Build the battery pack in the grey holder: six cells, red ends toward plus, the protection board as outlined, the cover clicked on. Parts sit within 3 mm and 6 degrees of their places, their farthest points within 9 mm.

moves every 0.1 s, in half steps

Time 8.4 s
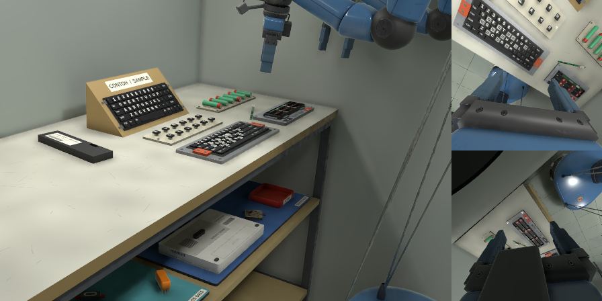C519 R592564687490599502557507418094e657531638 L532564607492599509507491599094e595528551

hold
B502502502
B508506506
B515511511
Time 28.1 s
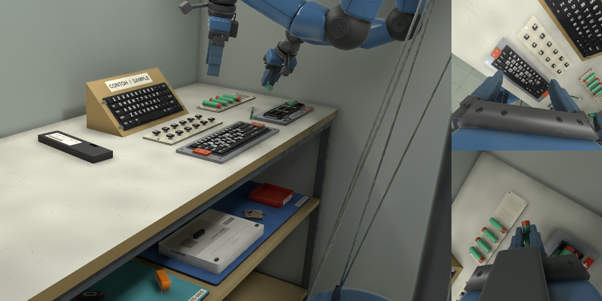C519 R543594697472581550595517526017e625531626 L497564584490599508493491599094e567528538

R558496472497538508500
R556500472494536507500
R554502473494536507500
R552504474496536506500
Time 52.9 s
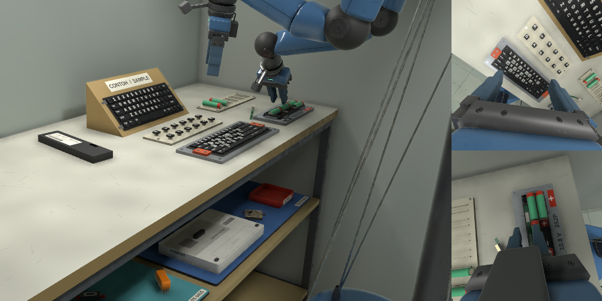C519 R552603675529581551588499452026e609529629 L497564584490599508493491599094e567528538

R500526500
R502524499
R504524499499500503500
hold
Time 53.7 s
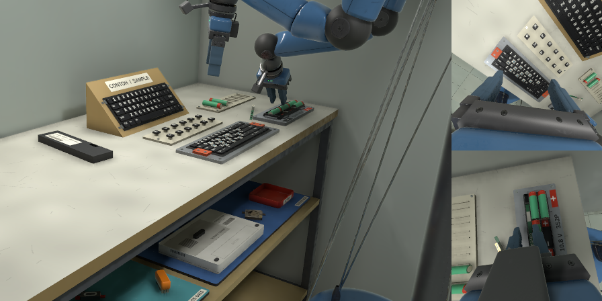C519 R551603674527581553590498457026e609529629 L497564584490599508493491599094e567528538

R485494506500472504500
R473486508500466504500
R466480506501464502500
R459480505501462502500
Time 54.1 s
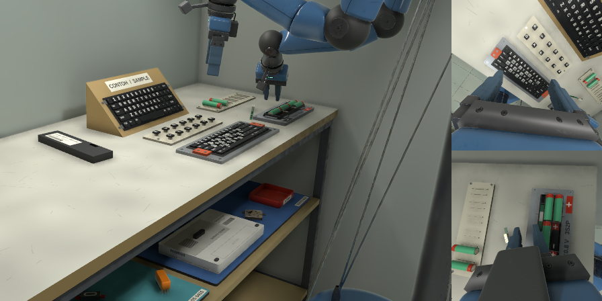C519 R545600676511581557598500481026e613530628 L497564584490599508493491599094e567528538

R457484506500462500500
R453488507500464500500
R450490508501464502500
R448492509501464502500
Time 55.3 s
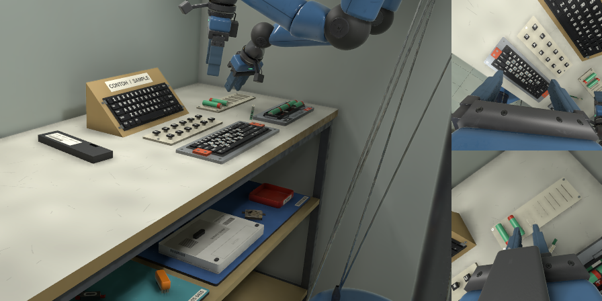C519 R511597681465581547580500561026e607529631 L497564584490599508493491599094e567528538

R458504503500462500500
R463504503500464500500
R467506504500464500500
R475508501500466500500
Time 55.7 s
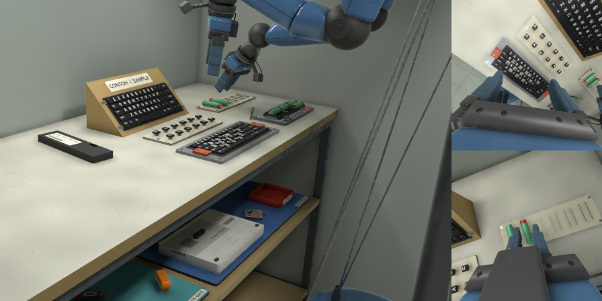C519 R503598682453581535560500580026e603528634 L497564584490599508493491599094e567528538

R483508500501470502500
R491508499501478502500
R497510499500486500500
R499512498
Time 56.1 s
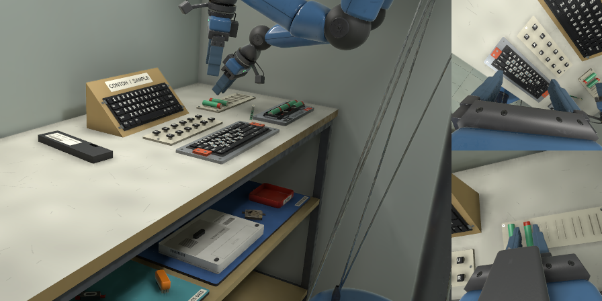C519 R501600681448581528548500588026e602527635 L497564584490599508493491599094e567528538

R500514500
R502510499
R502504499
hold
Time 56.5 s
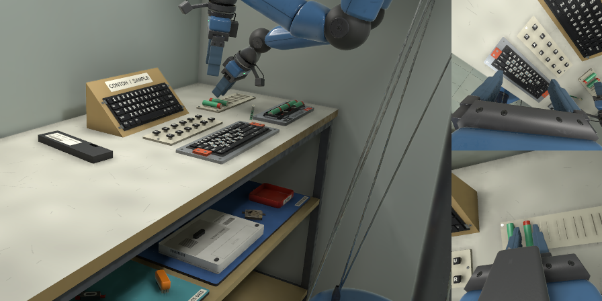C519 R501602681448581528548500588026e601527636 L497564584490599508493491599094e567528538

hold
R496510501
R494520502500502500500
R494524502
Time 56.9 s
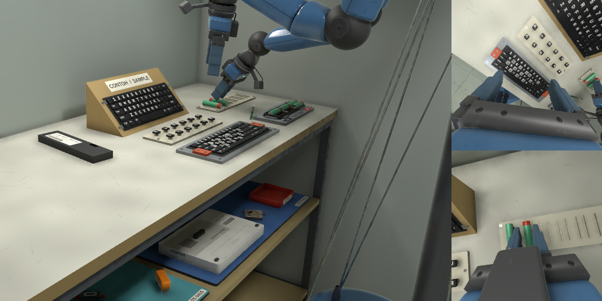C519 R501605682448581529548500588026e599526636 L497564584490599508493491599094e567528538

R496522501
R500512500
hold
hold
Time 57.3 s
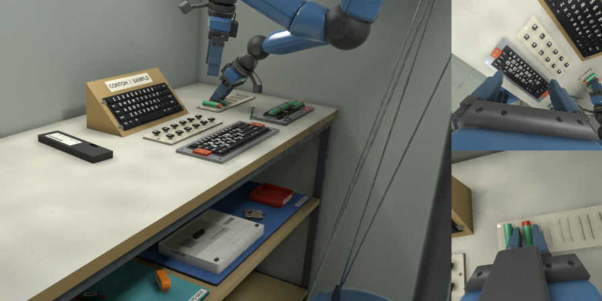C519 R500607682448581529548500587026e598525637 L497564584490599508493491599094e567528538

R502500499498500501487
hold
hold
hold
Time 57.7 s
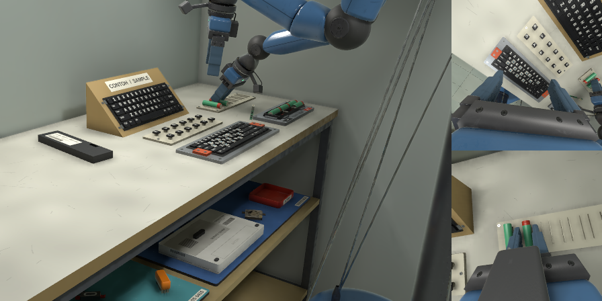C519 R501607682448581528548501588018e598525637 L497564584490599508493491599094e567528538

hold
hold
R500498500
R501492502500504500494
R503484501500510500500
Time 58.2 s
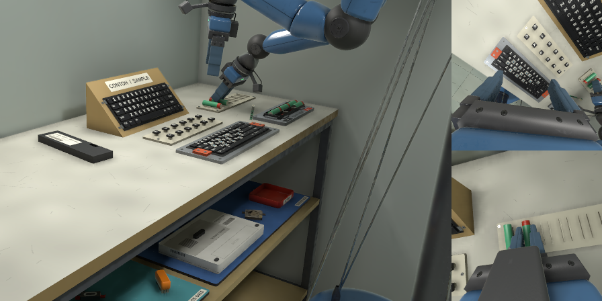C519 R501606682449581529550501586017e598526637 L497564584490599508493491599094e567528538

R512478498499520503500
R520472497496528506500
R531470497497534508500
R541472495496536506500
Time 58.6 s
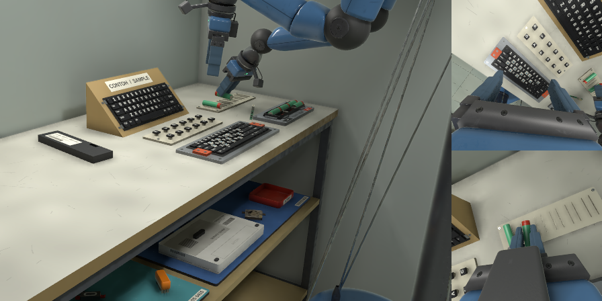C519 R506601681453580538568505573017e604528634 L497564584490599508493491599094e567528538

R548476492496536506500
R552480491496536506500
R556484489497536508500
R560484488497536508500
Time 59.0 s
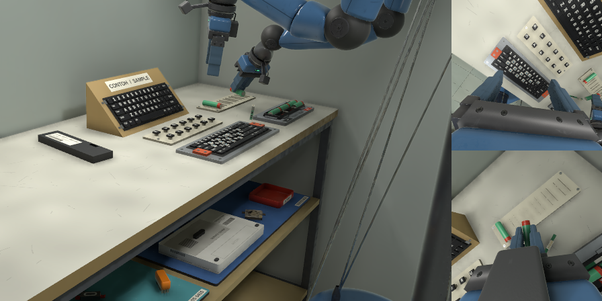C519 R518596679461579547585511552017e614530629 L497564584490599508493491599094e567528538

R562486487494538507500
R563490487494538507500
R564494488496536506500
R563496487496536506500
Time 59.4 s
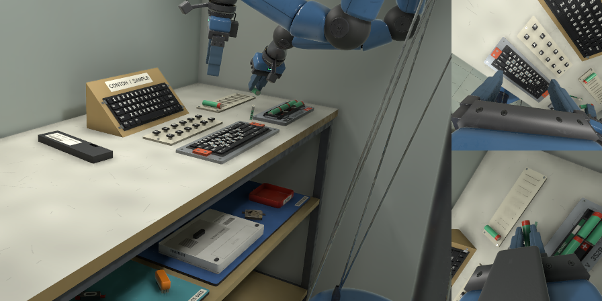C519 R532594676471579554595517526017e624531626 L497564584490599508493491599094e567528538

R563496487496536506500
R565498486496536506500
R563502485496536506500
R561504485496538506500
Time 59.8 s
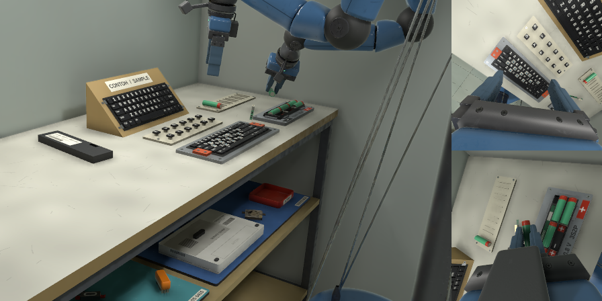C519 R546594673483580558597522498017e632531624 L497564584490599508493491599094e567528538

R557506487496538506500
R553508488496536506500
R547510489494536507500
R541512489494536507500
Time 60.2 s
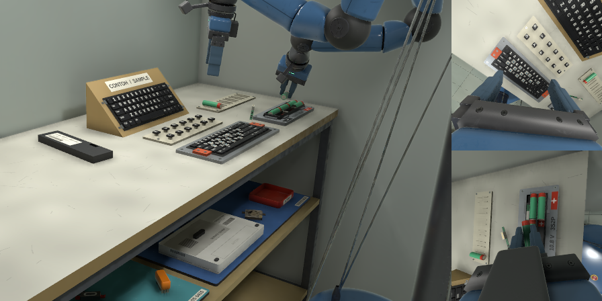C519 R557596670495582557592526470017e637531623 L497564584490599508493491599094e567528538

R531514492496534506500
R523516493498530505500
R513516495497522503500
R506514498499512503500
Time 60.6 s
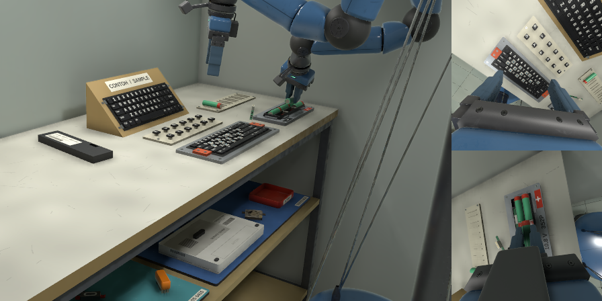C519 R561600669504583556583529452017e636531623 L497564584490599508493491599094e567528538

R500514500498506501500
R500516500
R500510500500500500500
hold
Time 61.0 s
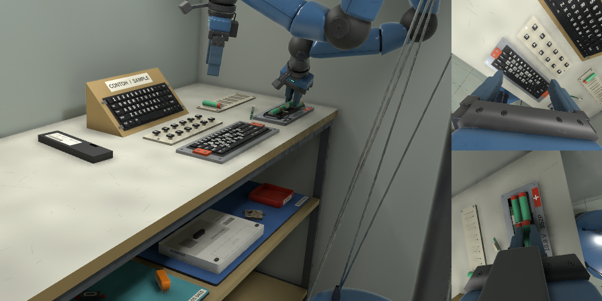C519 R561602669504583556582529451017e635531624 L497564584490599508493491599094e567528538

hold
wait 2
R499504498
R499510498
R500510500504500499500
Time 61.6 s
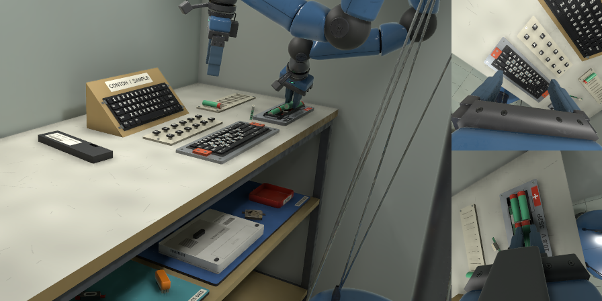C519 R561604669504583556582529451017e634531624 L497564584490599508493491599094e567528538

R501506502507500497500
R500502500509500496500
R499500498511500494510
R499500498507500495509
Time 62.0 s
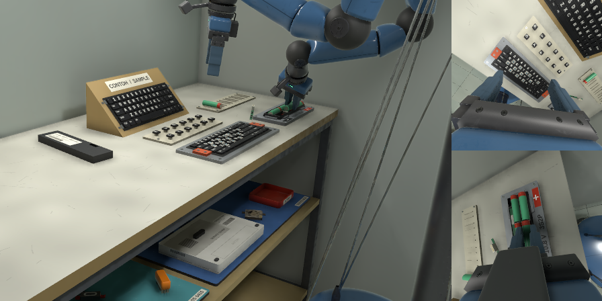C519 R561604669507578562583529453017e632531624 L497564584490599508493491599094e567528538

hold
hold
hold
hold
R502496499
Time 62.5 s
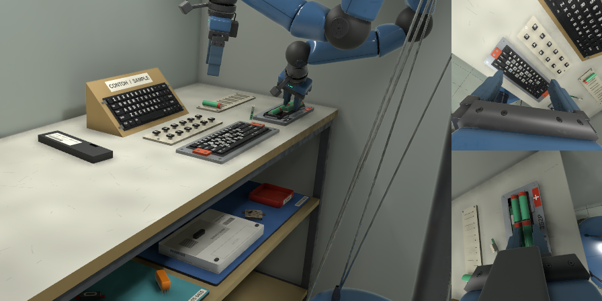C519 R561604669507578562583529453026e632531624 L497564584490599508493491599094e567528538

R500482500497498493500
R496470501492498484500
R489474506487500477500
R485488510486502473500
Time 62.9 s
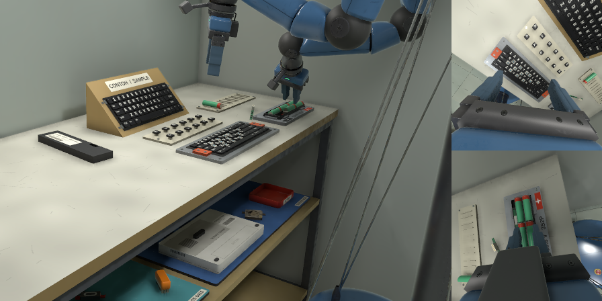C519 R560599670517581556587515452026e628531625 L497564584490599508493491599094e567528538

R481500512486500473500
R480508510488500479500
R488516507493500488500
R497522503
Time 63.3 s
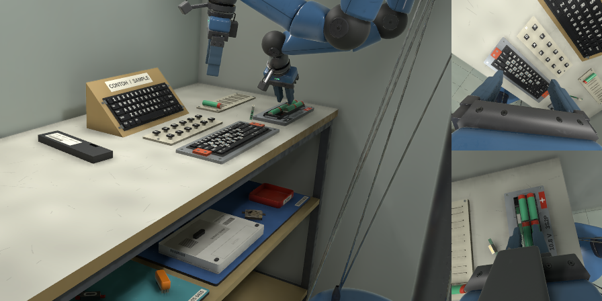C519 R556602672528582550587500452026e615531627 L496564584490599508493491599094e567528538

R502524499
R501524497
R501522497
hold
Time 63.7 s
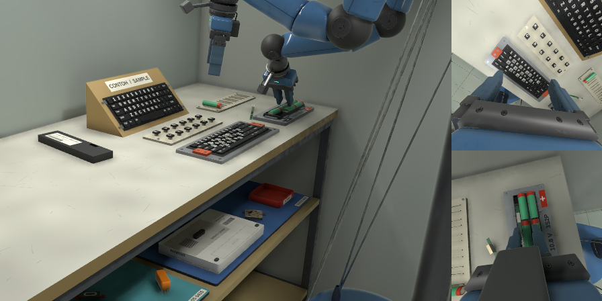C519 R556603671528581551588500452026e613530628 L497564583490599508493491599094e567528538

hold
hold
R504518505499496503500
R502510506500490504500
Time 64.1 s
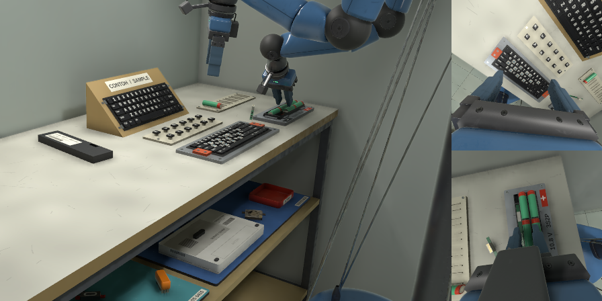C519 R556603671528581551589499453026e613530627 L497564584490599508493491599094e567528538

R493502505500482504500
R483494506501472502500
R471484507501466502500
R460480502501464504500
